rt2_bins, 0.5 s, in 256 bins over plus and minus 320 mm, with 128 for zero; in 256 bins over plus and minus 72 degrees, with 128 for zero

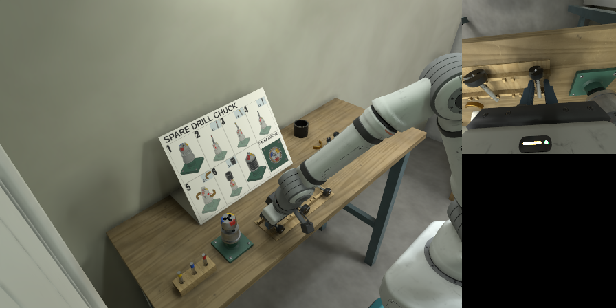R 460 313 930, 38 0 -93, -1 100 0, 19. Base. Camera 3 753 1690, 65 -45 -61, -63 -77 -9

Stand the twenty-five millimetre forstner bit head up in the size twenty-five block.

0 128 127 132 128 129 127 255 128 128 128
